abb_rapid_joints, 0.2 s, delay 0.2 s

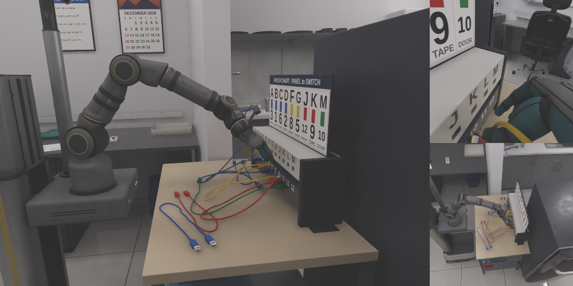R joints 15 29 11 92 114 -42 -39, 614 -153 145, 58 1 -81, -2 -100 -2, 11, tips 13 22 105, 13 56 105, 6 36 62. Torso joints 483. Base. Camera 352 -933 394, 12 97 -23, 99 -13 -3
MoveAbsJ [15.0,28.5,11.0,91.9,114.2,-41.8,-38.5], vmax, fine, tool0;
g_MoveTo 11.5;
Set_thumb [13.1,22.1,104.8];
Set_index [12.9,56.1,105.3];
Set_middle [5.7,36.2,61.9];
Set_torso [483.0];
Set_base [0.0,0.0,0.0];

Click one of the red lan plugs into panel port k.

MoveAbsJ [15.1,24.5,10.9,97.3,113.6,-41.1,-36.7], vmax, fine, tool0;
g_MoveTo 11.3;
Set_thumb [13.6,22.1,104.6];
Set_index [12.9,56.6,105.4];
Set_middle [5.6,36.4,61.9];
